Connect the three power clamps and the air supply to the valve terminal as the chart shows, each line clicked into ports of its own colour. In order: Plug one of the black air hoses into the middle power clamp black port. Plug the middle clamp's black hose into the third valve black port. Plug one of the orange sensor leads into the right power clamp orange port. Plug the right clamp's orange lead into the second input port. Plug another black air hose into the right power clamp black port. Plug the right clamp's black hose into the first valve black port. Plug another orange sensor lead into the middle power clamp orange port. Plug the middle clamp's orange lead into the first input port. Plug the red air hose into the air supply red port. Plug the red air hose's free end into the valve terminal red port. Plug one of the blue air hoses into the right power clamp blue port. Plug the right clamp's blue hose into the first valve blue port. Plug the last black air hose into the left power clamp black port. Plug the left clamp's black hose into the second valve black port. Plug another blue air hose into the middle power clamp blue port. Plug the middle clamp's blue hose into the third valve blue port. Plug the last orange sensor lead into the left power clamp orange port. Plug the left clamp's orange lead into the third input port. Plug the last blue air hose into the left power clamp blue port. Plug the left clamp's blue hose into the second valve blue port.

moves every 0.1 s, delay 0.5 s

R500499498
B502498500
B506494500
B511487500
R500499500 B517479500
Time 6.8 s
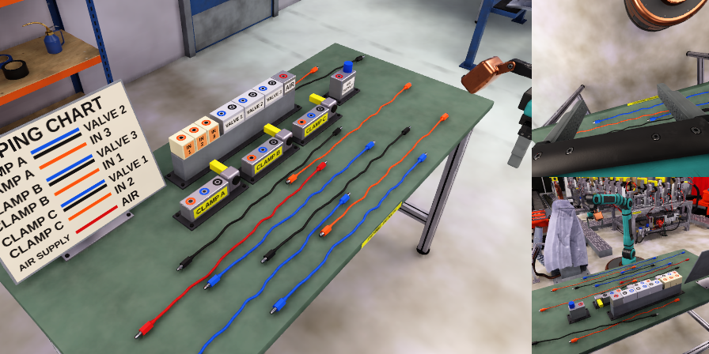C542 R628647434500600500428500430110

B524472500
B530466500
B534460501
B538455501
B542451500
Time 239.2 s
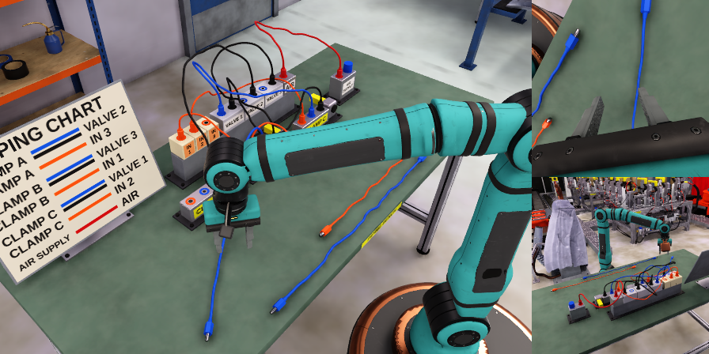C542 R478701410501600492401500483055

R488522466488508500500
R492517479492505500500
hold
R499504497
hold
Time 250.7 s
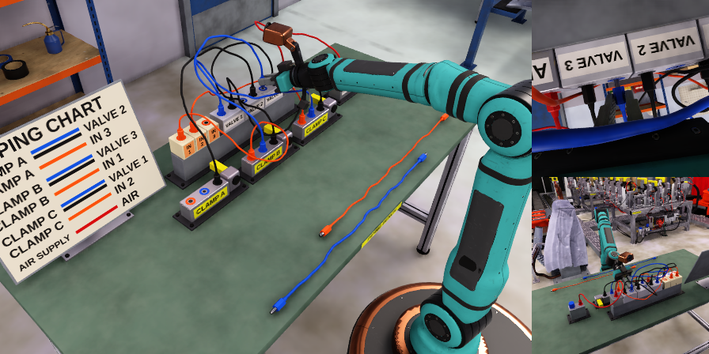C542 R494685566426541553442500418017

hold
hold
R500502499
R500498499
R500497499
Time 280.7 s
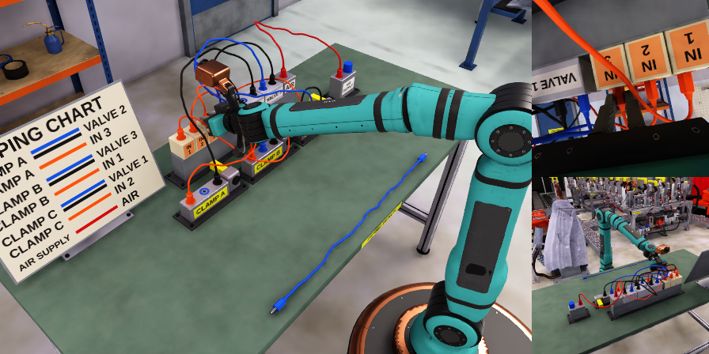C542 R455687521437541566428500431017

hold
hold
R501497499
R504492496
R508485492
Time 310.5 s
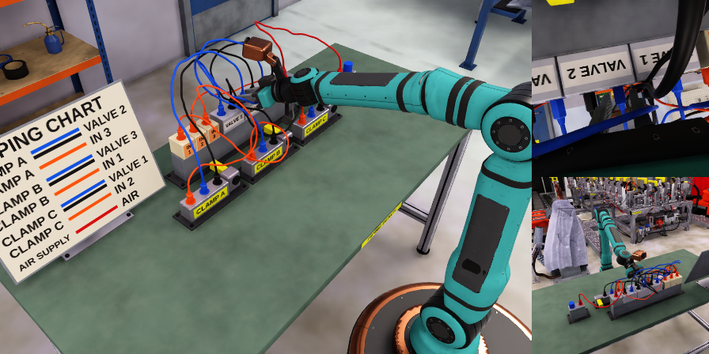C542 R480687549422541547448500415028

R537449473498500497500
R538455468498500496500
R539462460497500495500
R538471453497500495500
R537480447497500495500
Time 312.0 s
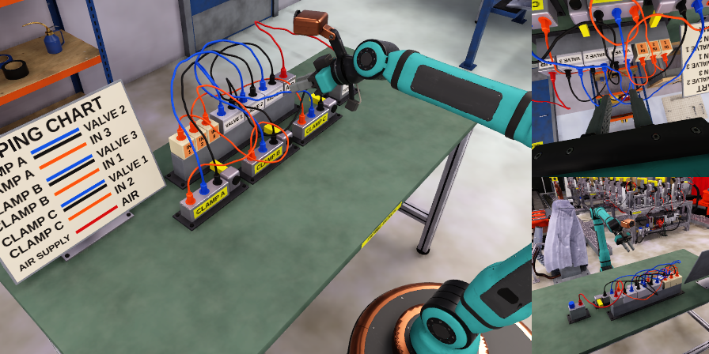C542 R518654504428554544448500415028

R511498480499500498500
R505499489499500499500
hold
hold
hold
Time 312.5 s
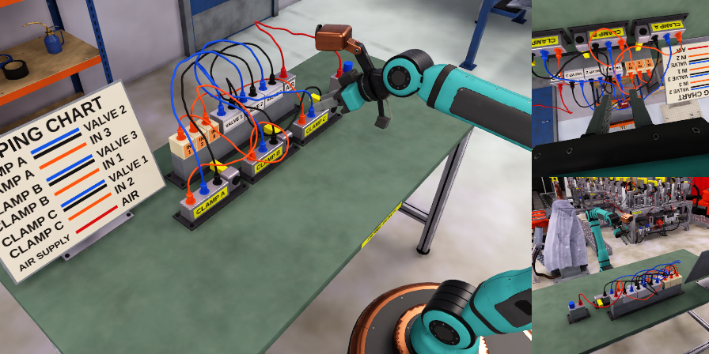C542 R530653483431560542448500414028

hold
hold
hold
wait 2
R501499500
hold
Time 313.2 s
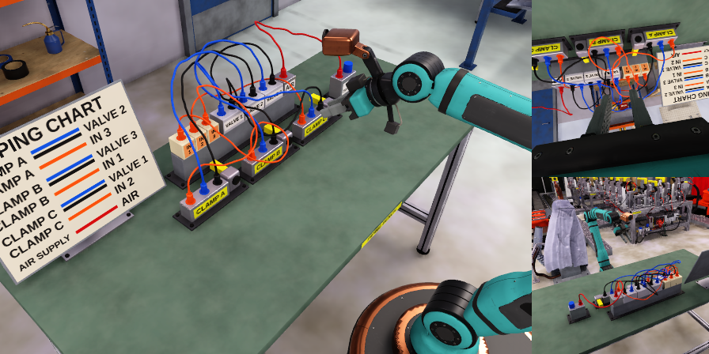C542 R532653479432561541448500414028

hold
hold
hold
hold
hold
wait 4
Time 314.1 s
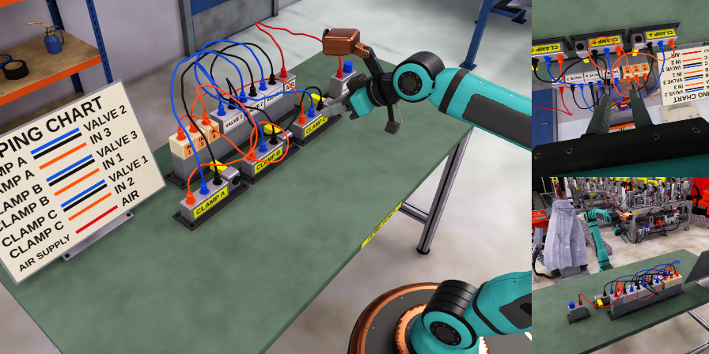C542 R533653479432561541448500414028

done
